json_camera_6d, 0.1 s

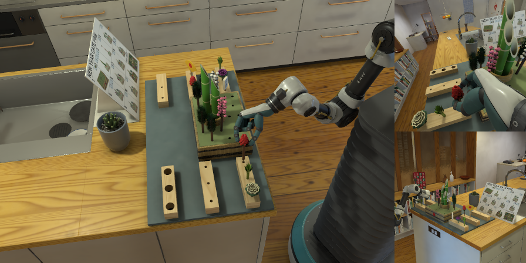R 157 28 1170, -24 97 10, -92 -26 30, 17, tips 15 24 124, 16 68 125, 7 45 63, -10 42 56, -22 41 51. Base. Camera 1054, -6 -67 -74
{"arm": {"position": [0.157, 0.028, 1.170], "rotation": [-0.317, 0.014, -0.948, -0.916, -0.261, 0.303], "gripper": 0.017, "thumb": [0.015, 0.024, 0.124], "index": [0.016, 0.068, 0.125], "middle": [0.007, 0.045, 0.063], "ring": [-0.010, 0.042, 0.056], "little": [-0.022, 0.041, 0.051]}, "base": [0.000, 0.000, 0.000]}

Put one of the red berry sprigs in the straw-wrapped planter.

{"arm": {"position": [0.157, 0.023, 1.164], "rotation": [-0.318, 0.016, -0.948, -0.917, -0.261, 0.303], "gripper": 0.002, "thumb": [0.016, 0.035, 0.122], "index": [0.017, 0.059, 0.123], "middle": [0.007, 0.045, 0.063], "ring": [-0.011, 0.042, 0.056], "little": [-0.021, 0.041, 0.052]}, "base": [0.000, 0.000, 0.000]}
